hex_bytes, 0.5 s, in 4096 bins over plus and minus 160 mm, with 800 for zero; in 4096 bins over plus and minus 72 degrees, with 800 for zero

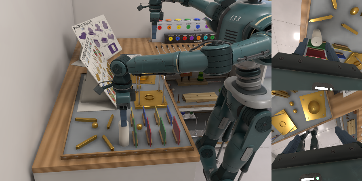R 100 382 1410, 0 100 0, 9 0 100, 110. L -49 533 804, 0 100 0, -9 0 100, 56. Base. Camera 665, 0 46 89, 100 1 0

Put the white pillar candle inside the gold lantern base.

8008008008008008000008028069C68008008007D5800800800
